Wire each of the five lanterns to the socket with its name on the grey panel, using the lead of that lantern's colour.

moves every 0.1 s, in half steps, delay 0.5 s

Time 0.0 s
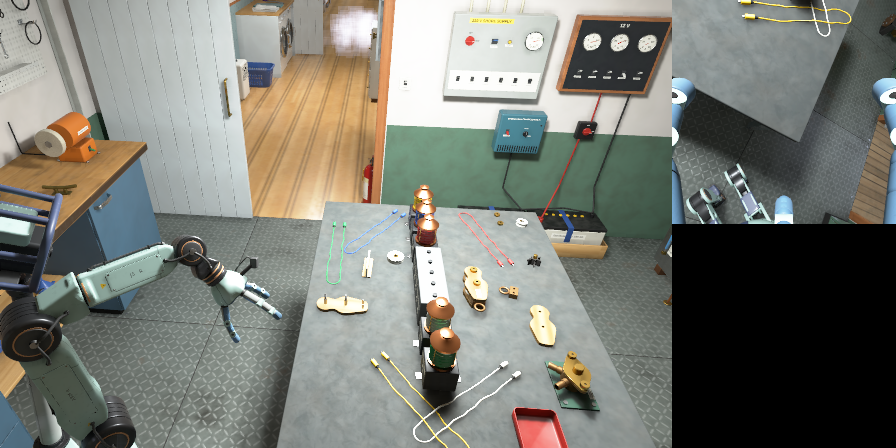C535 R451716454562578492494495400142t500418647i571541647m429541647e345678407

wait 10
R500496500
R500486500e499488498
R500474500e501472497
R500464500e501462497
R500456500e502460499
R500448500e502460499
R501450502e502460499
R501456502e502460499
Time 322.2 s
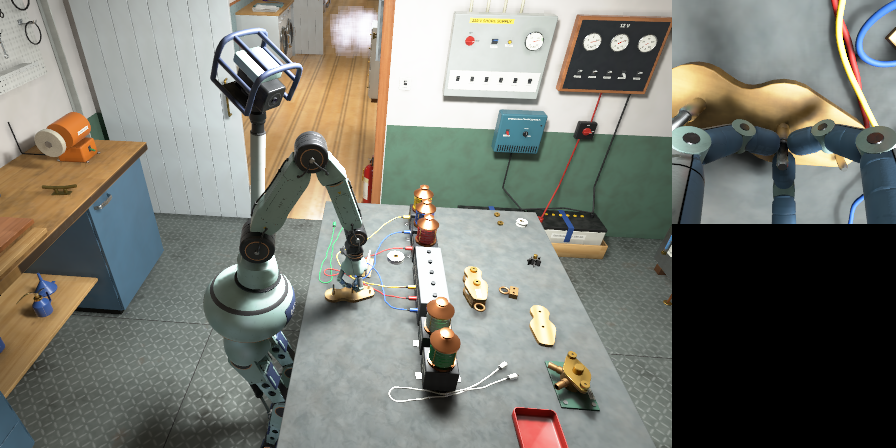C535 R518790564500600500600500496007t500488633i510505633m490506633e482649559

Ri492496494m509495494
hold
hold
hold
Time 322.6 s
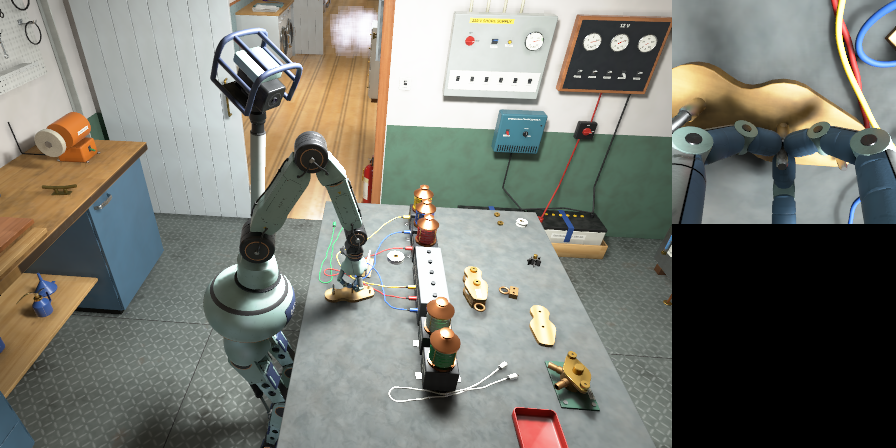C535 R518790564500600500600500496004t500489632i507504633m491505632e482649559

hold
hold
hold
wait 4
R496500493500502500500
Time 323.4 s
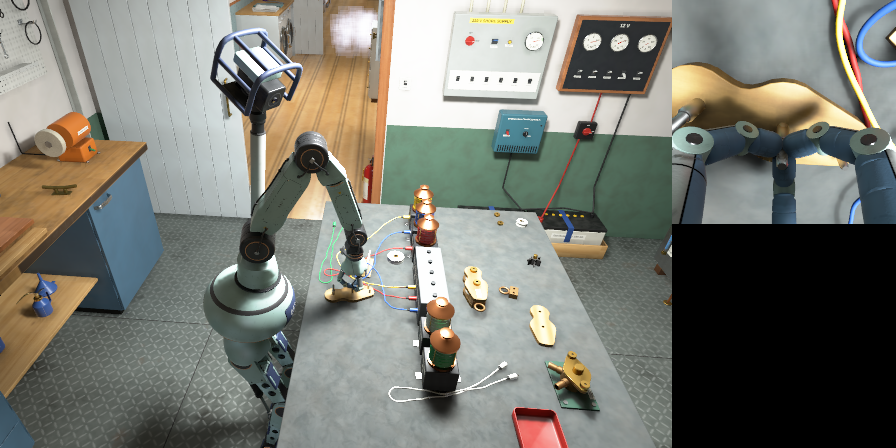C535 R518790564500600500600500496002t500490632i507504632m492505632e482649559

R493500486500504500500m508495495
R489498474500506500500
R486498467500510500500
R484498463500514500500
R483498461500514500500
R485498461500514500500
R486500462500514500500
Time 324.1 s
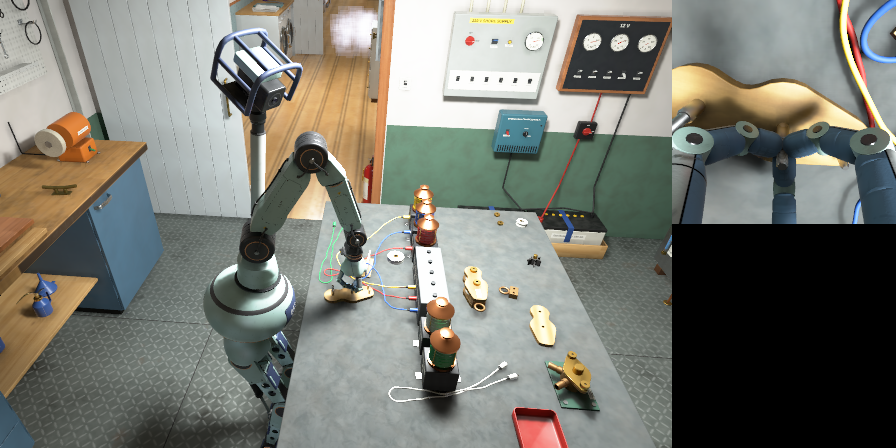C535 R517790563500600500600500494002t500490632i507504632m492505632e482649559

R488500470498510501500
R491498478498506501500
R494498487
hold
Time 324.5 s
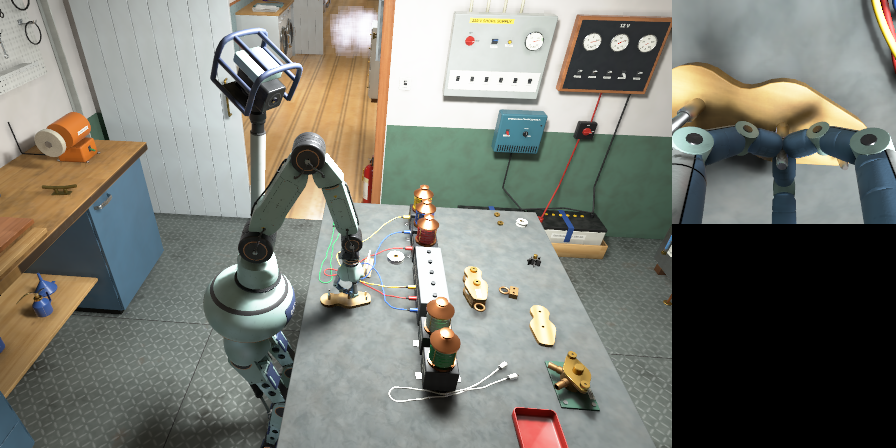C535 R514790555500600500599500485002t500490632i507504632m492505632e480648555

hold
hold
Rt500503498i496498497m504497497
Rt500500499i499500500m501500500
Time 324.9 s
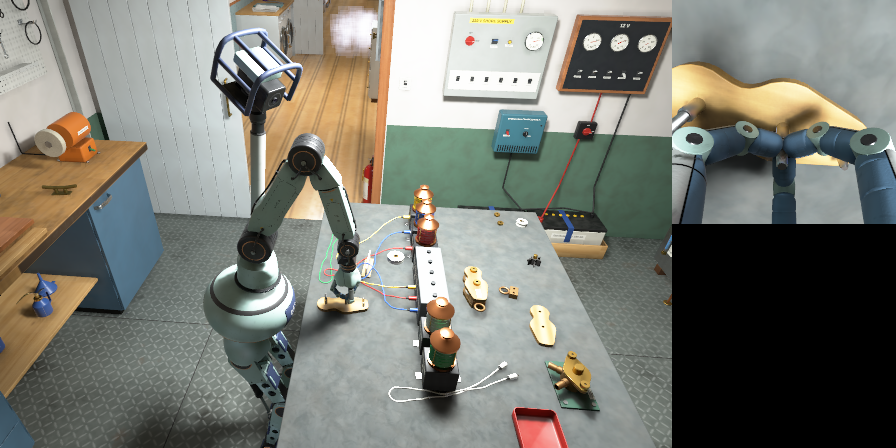C535 R511790548500600500597500478002t500490632i507504632m492505632e479648552

Rt500498500i502501500m498501500
Rt500496500i504502500m496502500
Rt500492500i508505499m493504499
Rm493504500
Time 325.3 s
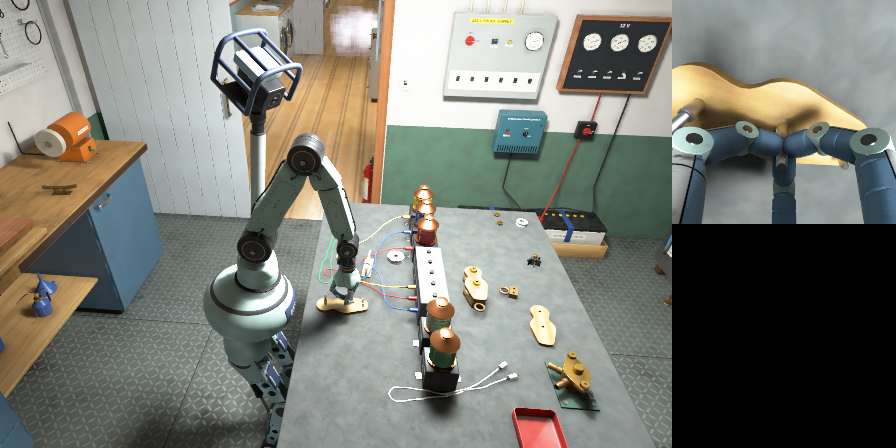C535 R511790548500600500597500477002t500490632i507504632m492505632e479648552

Rt500496500i505503500m495503500
Rm498501500
hold
hold
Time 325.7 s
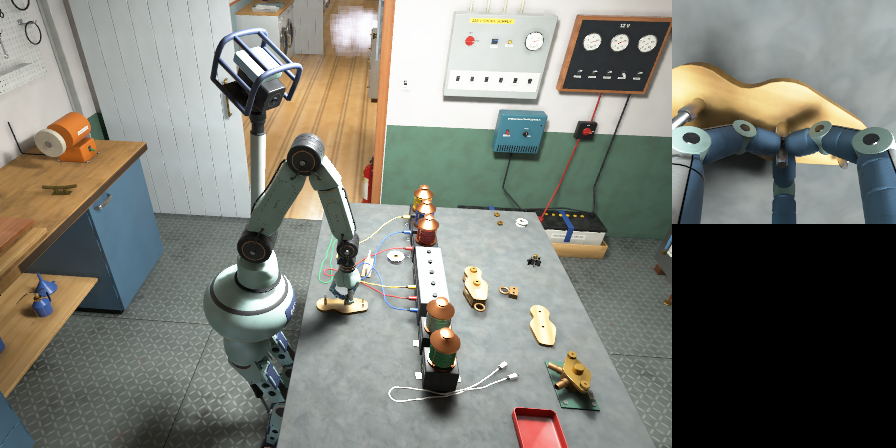C535 R511790548500600500597500477007t500487632i509505633m490506633e479648552

R500498500
R500492500
R500482500
R502472499
R500458500
R500444500
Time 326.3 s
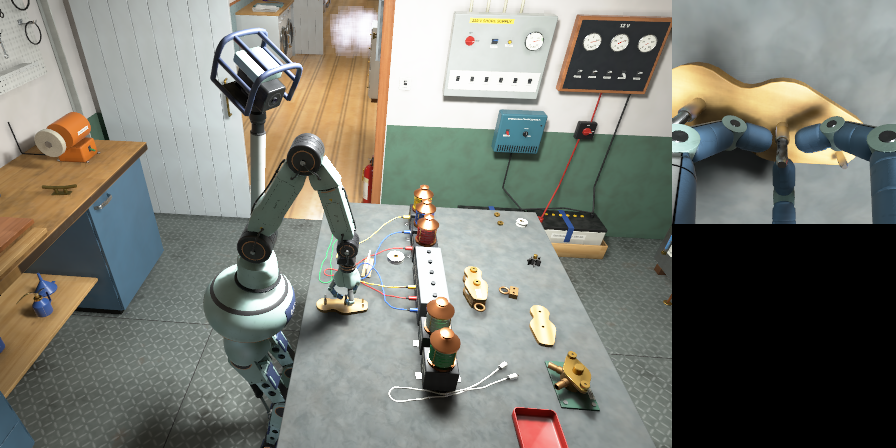C535 R511790548500600500597500477021t500481632i516509632m484509632e479648552

R500452500
R500476500
hold
hold
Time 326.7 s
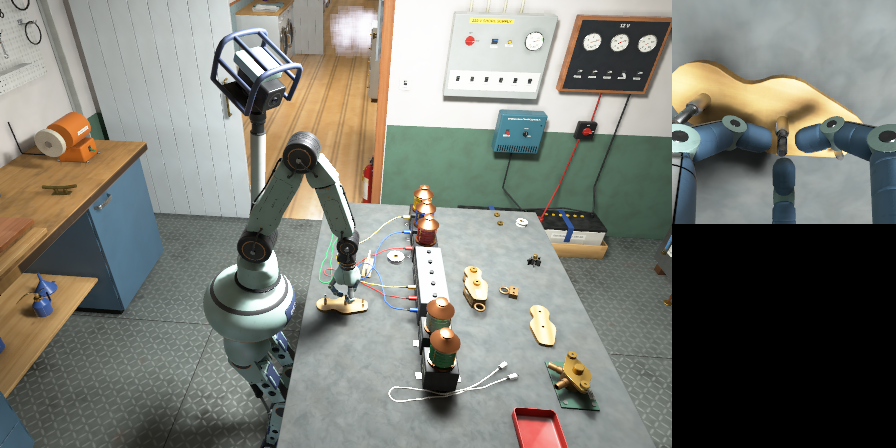C535 R511786548500600499597500477021t500481632i516509632m484509632e475646552

hold
R504500489500508500500
R508498476500518500500
R514498462500532500500
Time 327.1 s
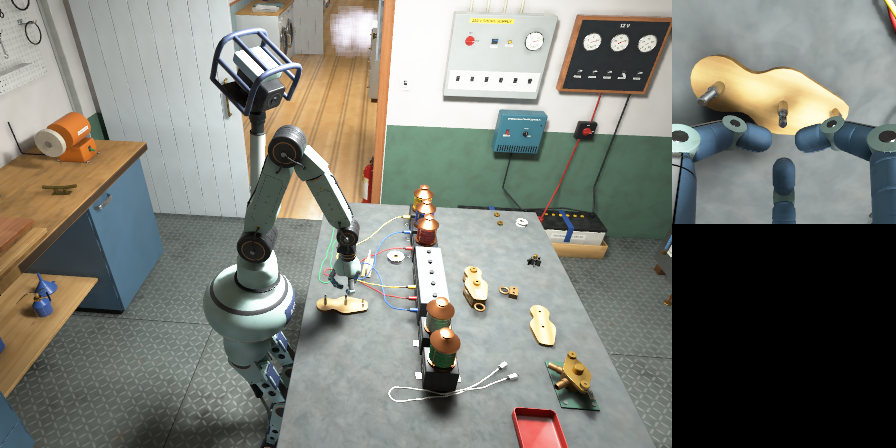C535 R511777548500600499597500477021t500481632i516509632m484509632e466642553

R517498449499544498500
R518496442497550499500
R520496441498556501500
R519498444498556501500
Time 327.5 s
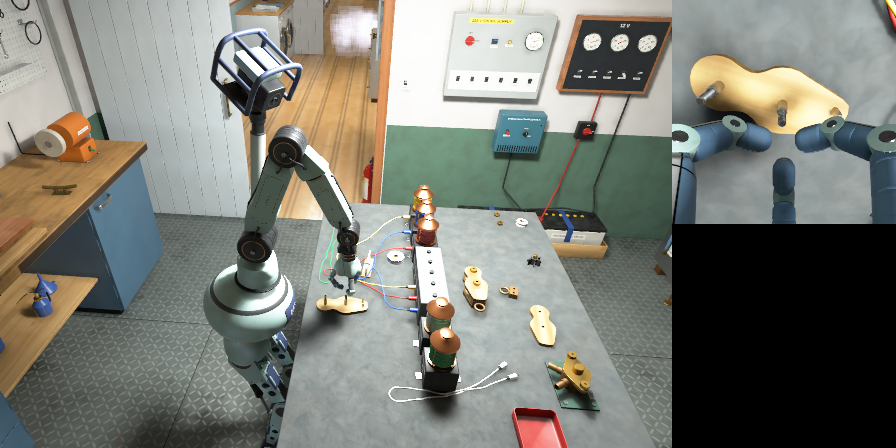C535 R511778547500600499597500475021t500481632i516509632m484509632e466642553

R519498444498558501500
R519496448498556501500
R517496449498556501500
R517498449499556498500
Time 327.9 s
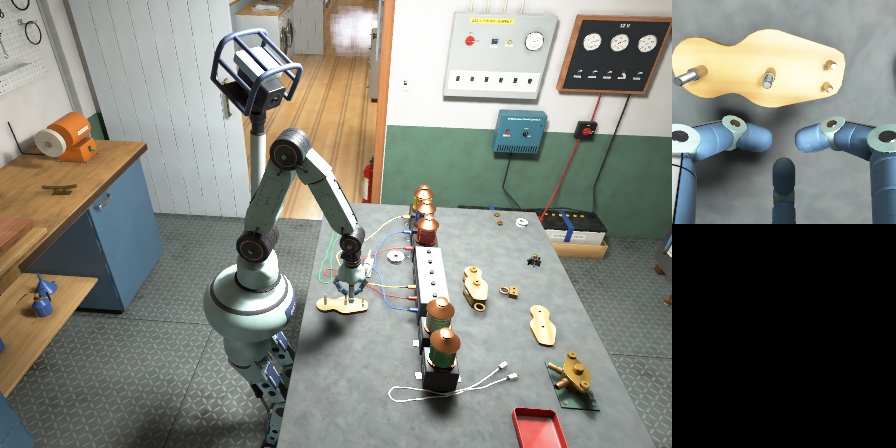C535 R515777537500600499585499447021t500481632i516509632m484509632e468643549

R516498452500556500500
R516496452498556501500
R516498452498556501500
R518498451497556499500
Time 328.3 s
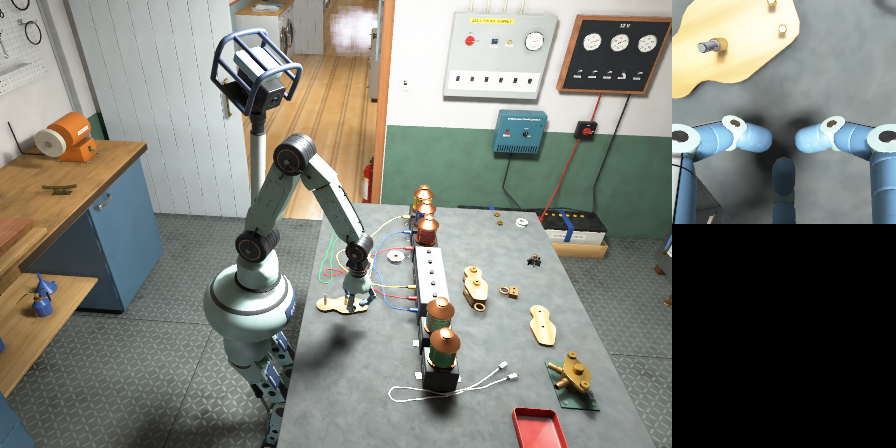C535 R519776525499600499554500416021t500481632i516509632m484509632e472645545

R516498452500556500500
R516496452500558500500
R516498452498556501500
R518498451497556499500
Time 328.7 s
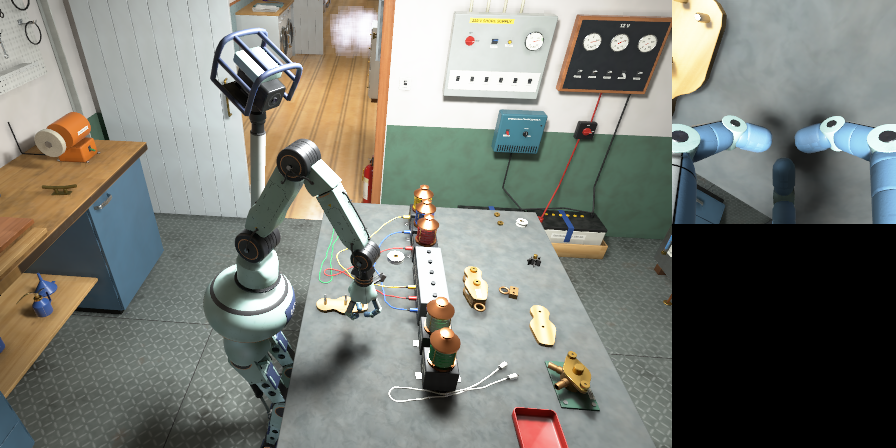C535 R523775514498600499514500401021t500481632i516509632m484509632e475647540

R517498449499556498500
R517496449499556498500
R516498447500556500500
R520500446498558501500
